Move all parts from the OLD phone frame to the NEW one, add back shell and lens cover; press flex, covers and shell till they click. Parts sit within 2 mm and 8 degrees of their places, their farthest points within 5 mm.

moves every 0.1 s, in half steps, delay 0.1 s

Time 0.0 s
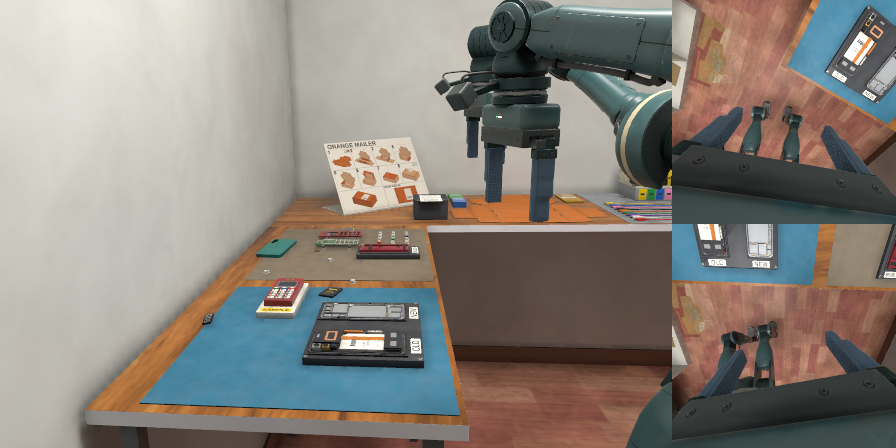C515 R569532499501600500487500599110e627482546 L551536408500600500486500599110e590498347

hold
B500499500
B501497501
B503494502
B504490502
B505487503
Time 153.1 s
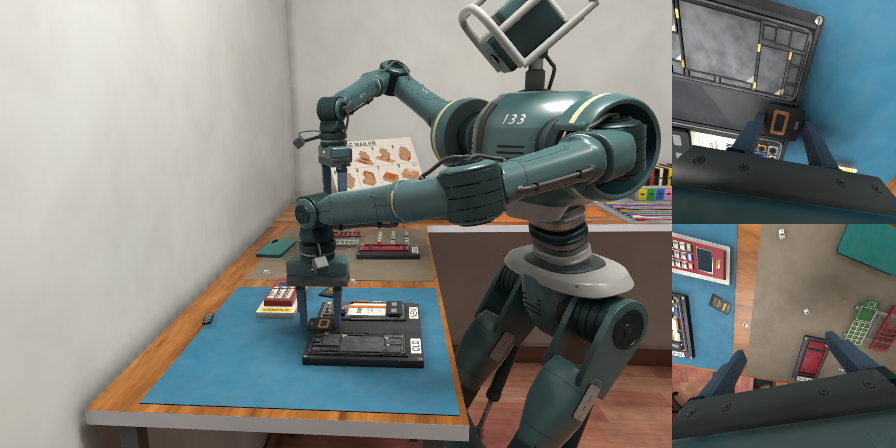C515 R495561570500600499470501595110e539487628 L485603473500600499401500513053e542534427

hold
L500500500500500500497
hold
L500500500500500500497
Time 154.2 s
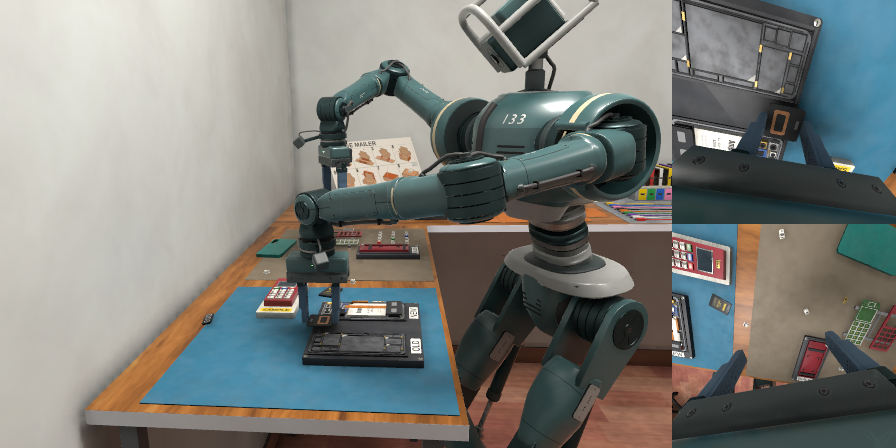C515 R495561570500600499470501595110e539487628 L485600473500600499401500513046e542532426

L518482540
L524486555e490484519
L527492563
L527500562
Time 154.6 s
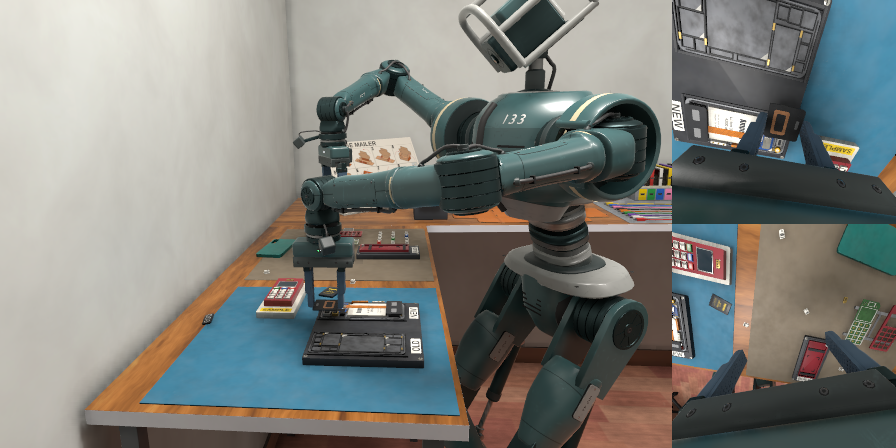C515 R495561570500600500470501595110e539487628 L489596481500600499401500513046e540529429

L521510547
L513518530
L505516513
L500508504
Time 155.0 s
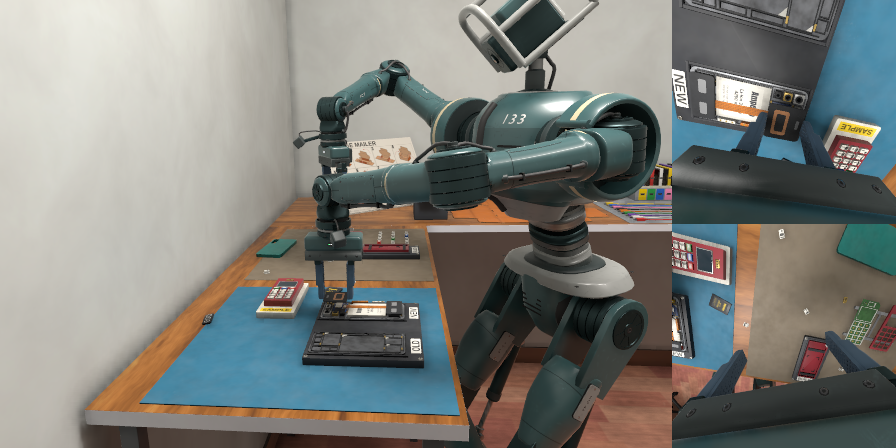C515 R495561570500600499470501595110e539487628 L493597491500600499401500513046e538530434

L500502500
hold
hold
hold
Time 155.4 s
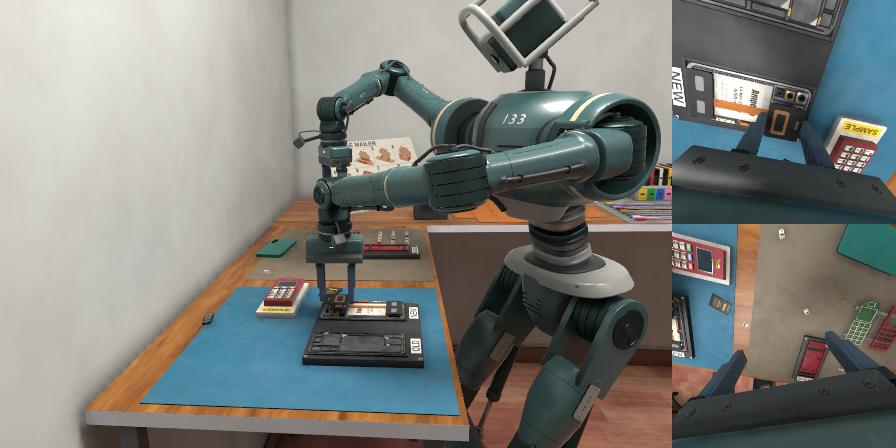C515 R495561570500600500470501595110e539487628 L493599492500600499401500513046e538530434

hold
L498504500500500500496
L498510500500500500509
L500512500
L500510500
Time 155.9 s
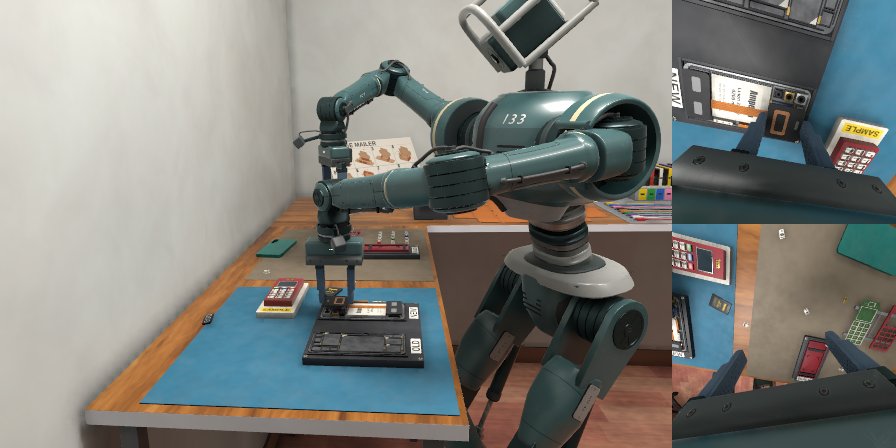C515 R495561570500600499470501595110e539487628 L493600492500600499401500513047e538531434

L500508500
hold
L500502500
hold
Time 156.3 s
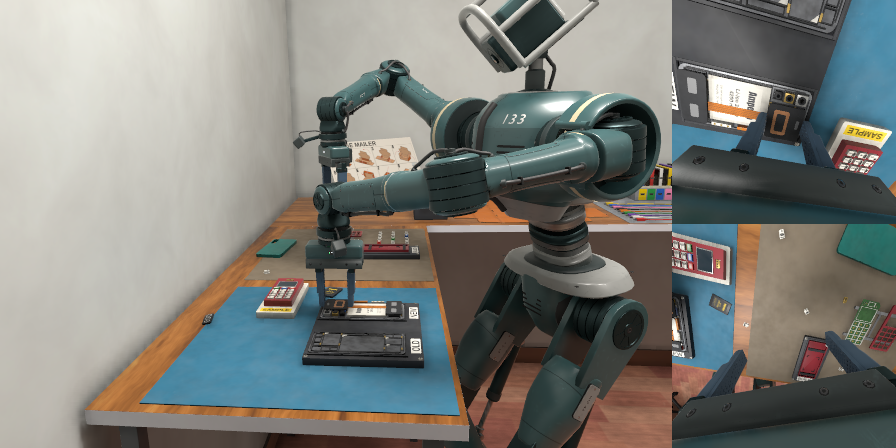C515 R495561570500600499470501595110e539487628 L493601492500600499401500513047e538532434

hold
hold
L500500500500500500510
L500500500500500500505
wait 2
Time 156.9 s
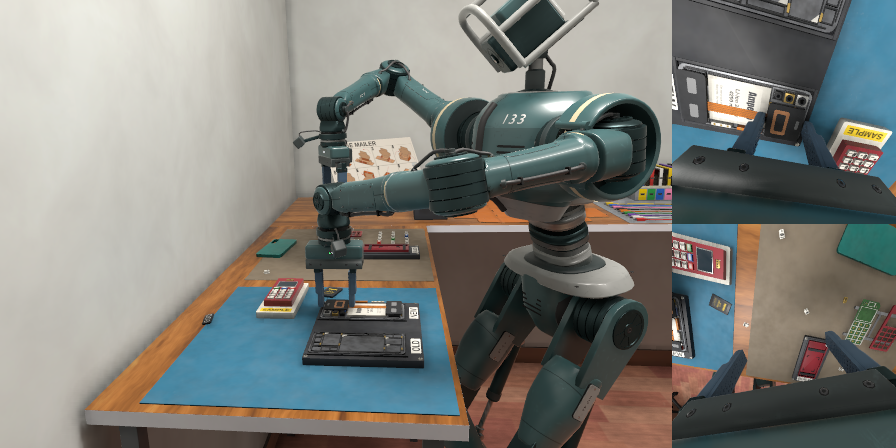C515 R495561570500600499470501595110e539487628 L493601492500600499401500513052e538532435

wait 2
L502494500
L502488498
L502488498
hold
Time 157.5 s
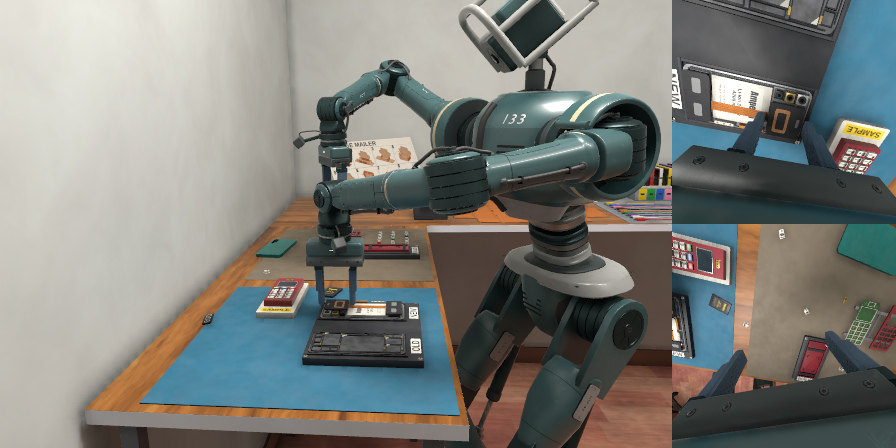C515 R495561570500600499470501595110e539487628 L493600492500600499401500513052e538531434

hold
L500500500500500500475
hold
hold
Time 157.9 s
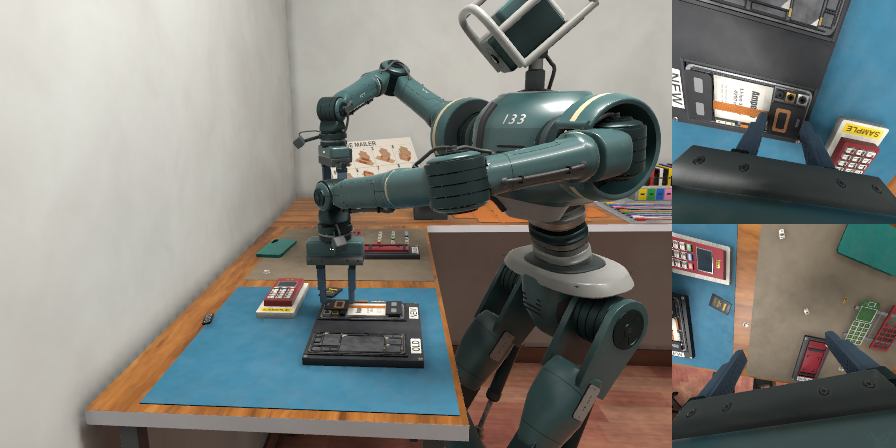C515 R495561570500600499470501595110e539487628 L493599492500600499401500513046e538531434

hold
hold
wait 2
L500504500
L500510500
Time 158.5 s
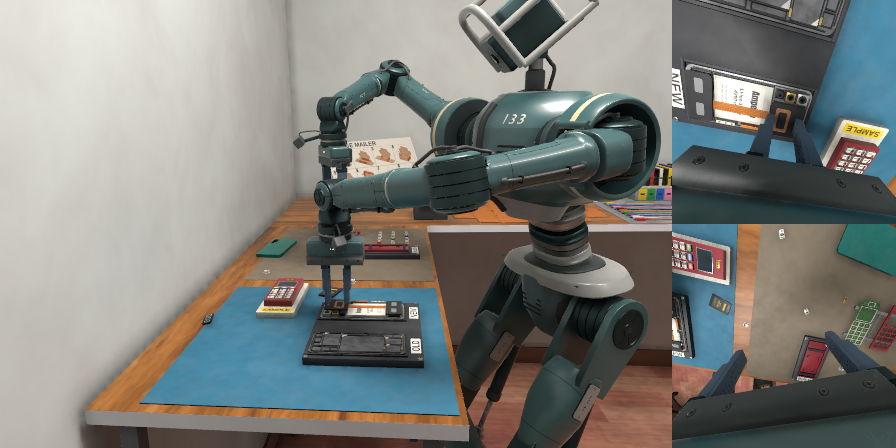C515 R495561570500600499470501595110e539487628 L493599492500600499401500513027e538531434

L500512500
L500514500
L500518500
L500526500
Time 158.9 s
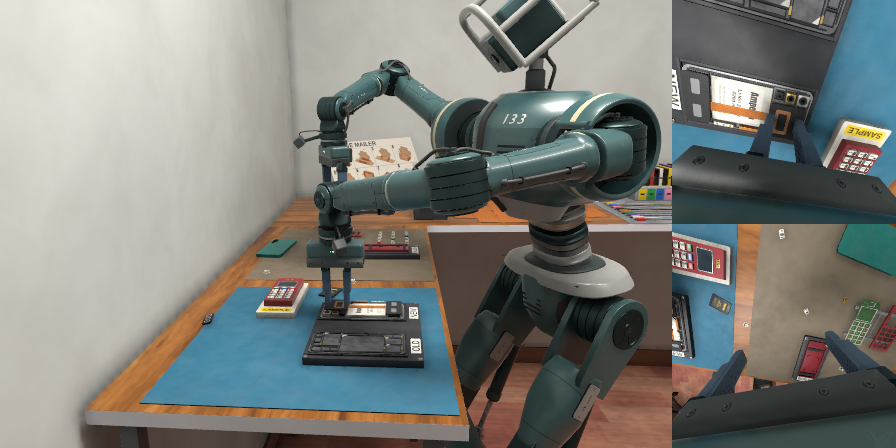C515 R495560570500600499470501595110e539486628 L493601492500600499401500513027e538532434

L500532500
L500536500
hold
hold
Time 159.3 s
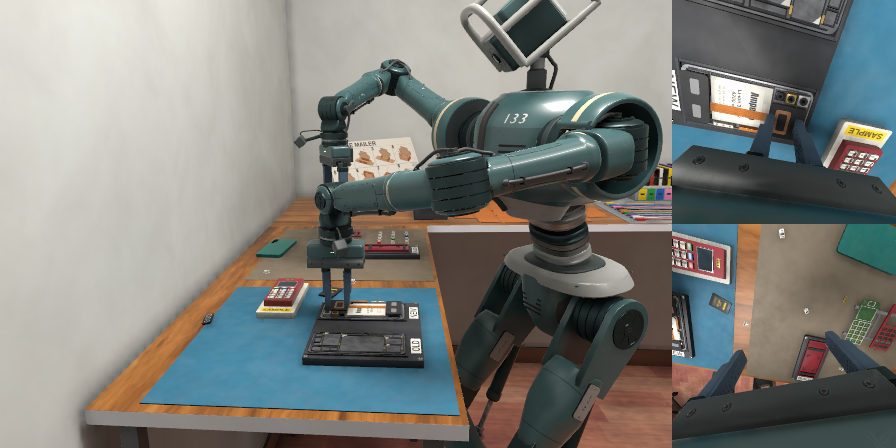C515 R496560570500600499470500595110e539486628 L493601492500600499401500513027e538532434

L500518500
L500502500
L498488500
L500476500500500500540
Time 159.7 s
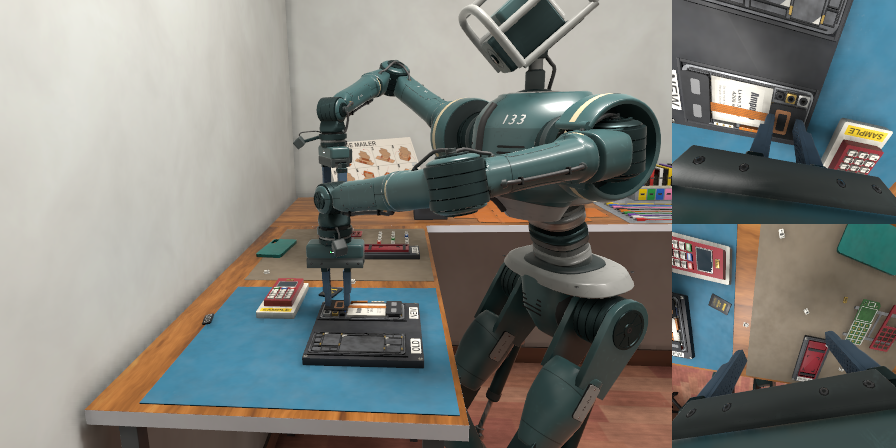C515 R495561570500600500470501595110e539487628 L493601492501600499401501513027e538532434

L507470493500500500540
L512470481500500500540
L524466463500500500540
L538460446500500500540
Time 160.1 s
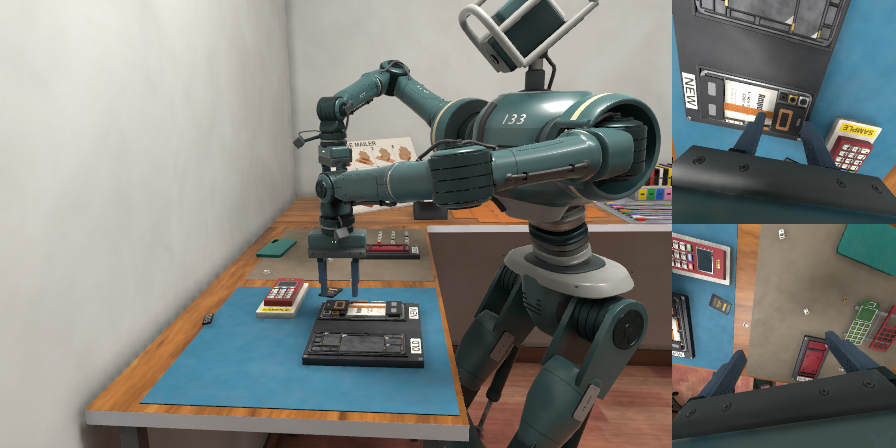C515 R495560570500600499470501595110e539487628 L495594489501600499401501513055e539529431

L546454433500500500540
L551454423500500500540
L556454418500500500533
L558458420
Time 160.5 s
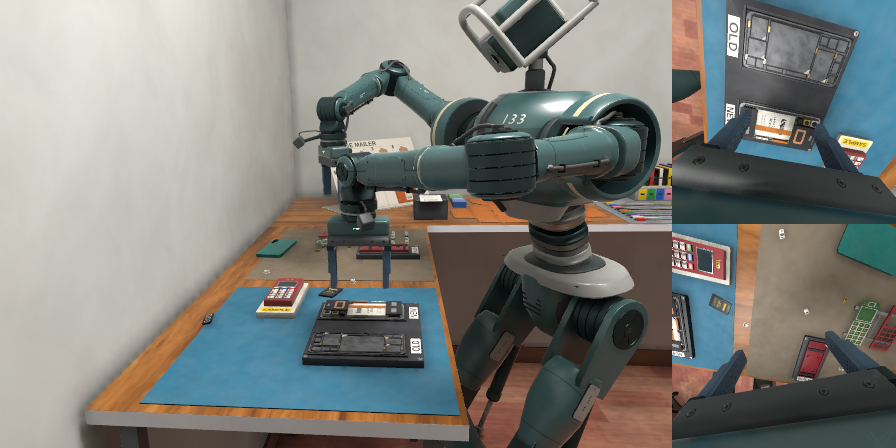C515 R495561570500600499470501595110e539487628 L506585474500600499401500513091e548523416

L556464420
L554468420
L556472420
L556474420
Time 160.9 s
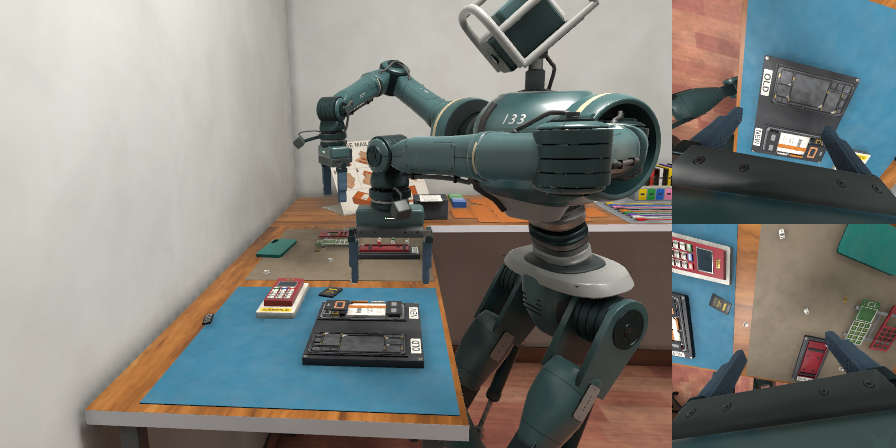C515 R495561570500600499470501595110e539487628 L518577456500600500401500513110e564519400

L556478420e588490454
L556484420e591494460
L553488422e592502466
L553492424e594506473
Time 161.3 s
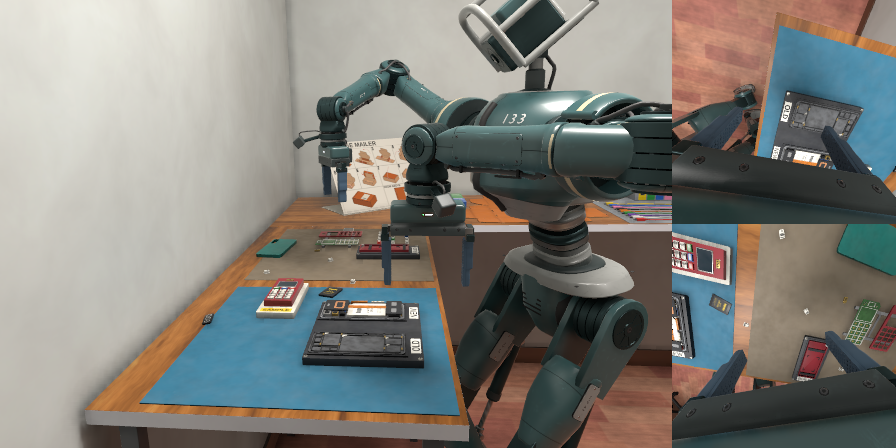C515 R495561570500600499470501595110e539486628 L531572438500600500401500513110e584518389

L548496429
L541502440
L529508457
L519510474
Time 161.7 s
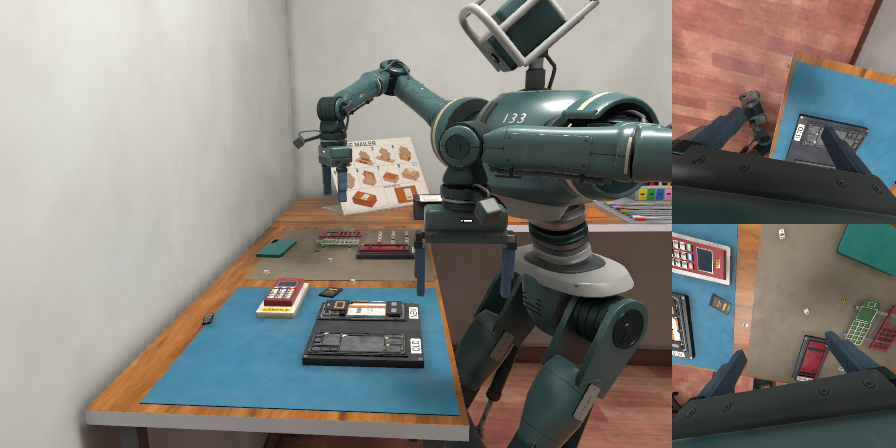C515 R495560570500600499470501595110e539486628 L540572425500600500401500513110e603520385

L510508487
hold
hold
hold
hold
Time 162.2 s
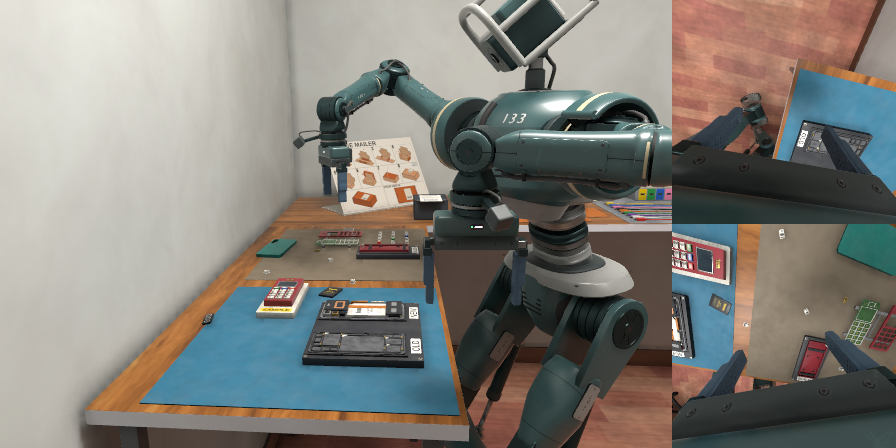C515 R495561570500600499470501595110e539486628 L542573422500600500401500513110e607521385

R498500504500504500500
R493498511500508502500
R488496521500514502500
R483494528498520504500e517504512
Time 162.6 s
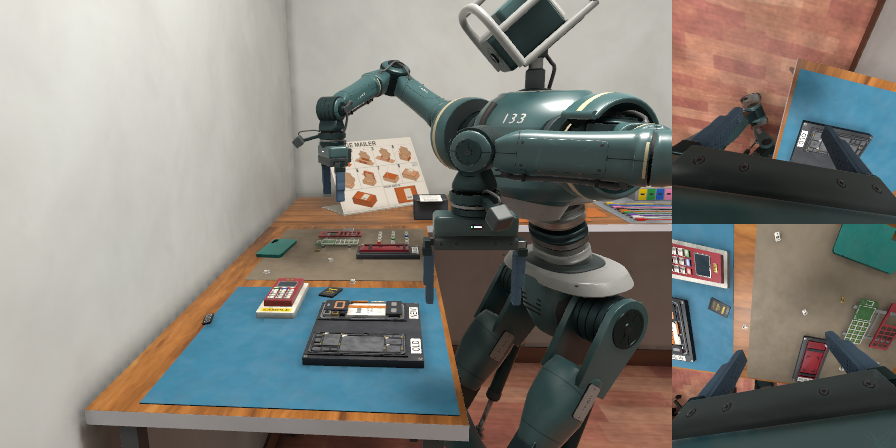C515 R494560571500600499473500596110e539487629 L542573422500600500401500513110e607521385

R480494536498526504500e520506514
R477494542496532504500e522512519
R476496550495536506500e526516523
R474498555495540506500e527520525
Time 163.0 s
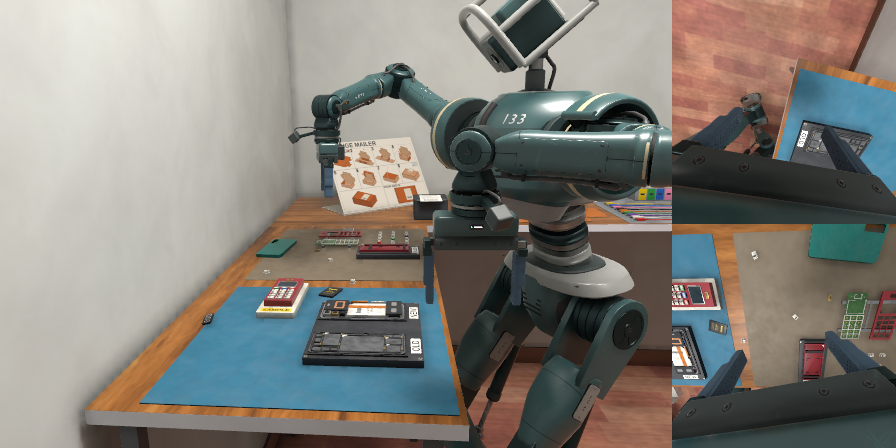C515 R489559579496600497495503600110e543489632 L542573422500600500401500513110e607521385

R475500562494544503500e527524525
R476504566492548503500
R478510566490550503500
R480518566490552501500e525538525
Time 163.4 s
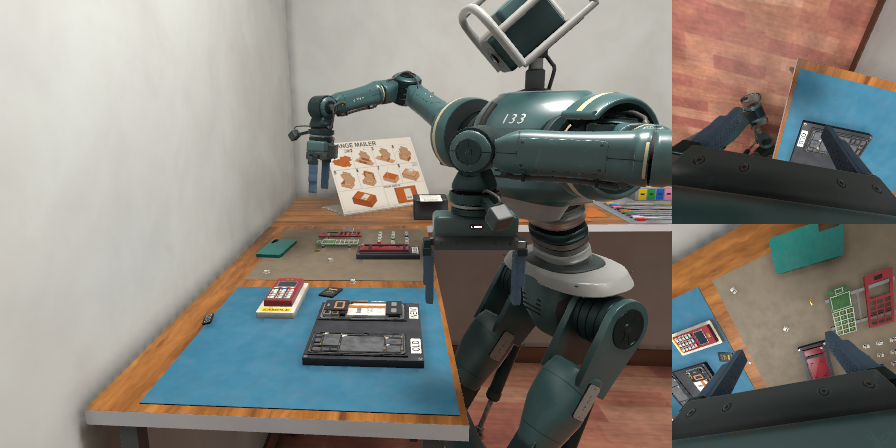C515 R484559593492599493529509595110e549494638 L542573422500600500401500513110e607521385

R483524562490552497500e518544522
R483530560488552497500e514548520
R484538554489550495500e510550517
R487544547489550493500e501552512
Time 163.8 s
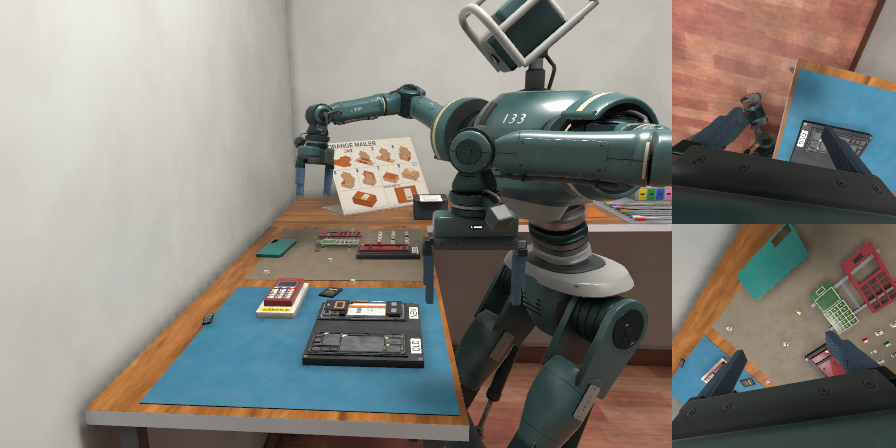C515 R480565606490599487564516575110e554504643 L542573422500600500401500513110e607521385

R485548539489548491500e497556510
R485550528489544491500e489550505
R484552520491542489500e484550502
R482550514493540487500e478546497
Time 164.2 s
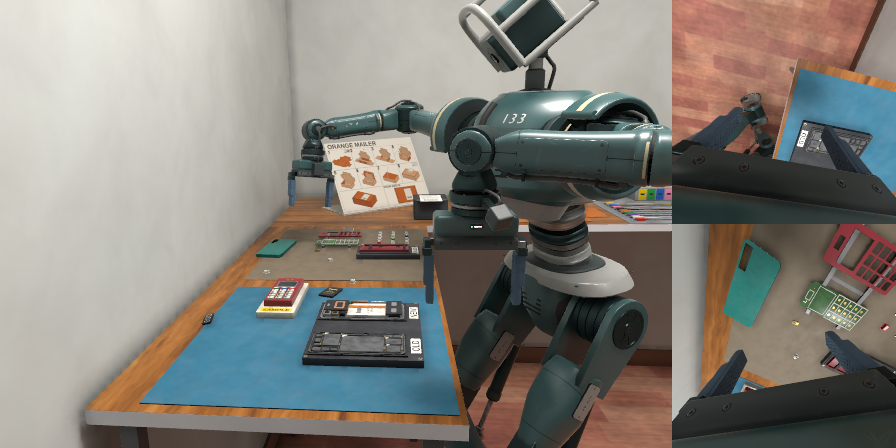C515 R477574613491598482585516550110e553515645 L542573422500600500401500513110e607521385

R479548506495538487500e473538493
R480546502499534488500
R478540497501532488500e469532488
R474534495503530490500e463530486
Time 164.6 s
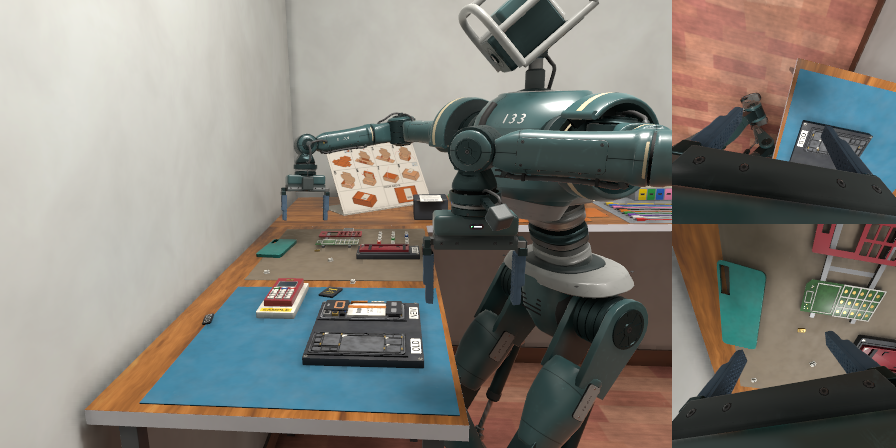C515 R472585615496598481597509523110e547524643 L542573422500600500401500513110e607521385

R472528495505526493500
R472520497507524493500
R474514499509522493500e466512482
R472506499511520495500e468488484
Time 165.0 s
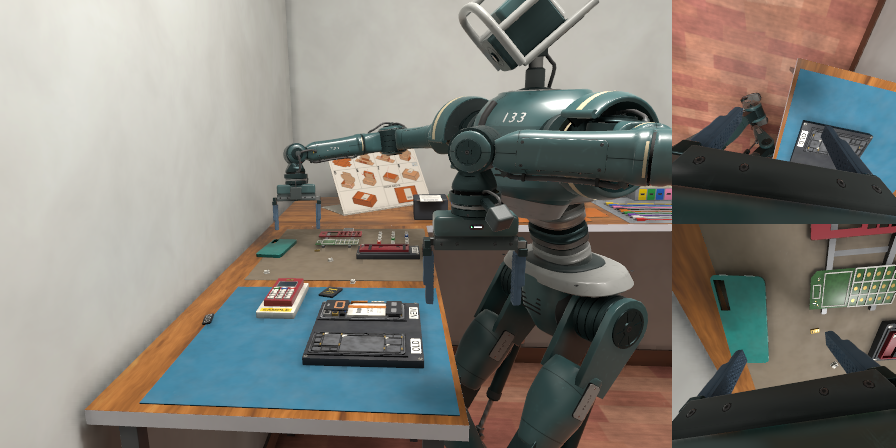C515 R466591614500599485600500500110e540531640 L542573422500600500401500513110e607520385

R472500501510518497500e468472484
R475498503510518499500e475476487
R479496506510516499500e479486488
R481494506510512499500e481492488
